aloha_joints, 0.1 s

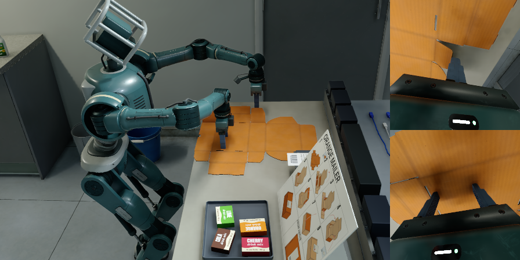R joints 98 12 -107 90 -83 75 -102, 445 5 15, 1 0 -100, 3 100 0, 80. L joints 93 32 -94 67 93 -89 33, 580 220 62, 0 0 -100, 2 100 0, 0. Torso joints 345. Base. Camera 596 -1465 1001, -15 83 -53, 99 13 -9
[1.622, 0.556, -1.634, 1.167, 1.627, -1.550, 0.584, 0.00, 1.706, 0.202, -1.860, 1.565, -1.440, 1.310, -1.782, 0.73, 0.345, 0.000, 0.000, 0.000]

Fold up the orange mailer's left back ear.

[1.665, 0.500, -1.670, 1.144, 1.690, -1.547, 0.615, 0.00, 1.695, 0.198, -1.867, 1.556, -1.443, 1.302, -1.789, 0.73, 0.338, 0.000, 0.000, 0.000]
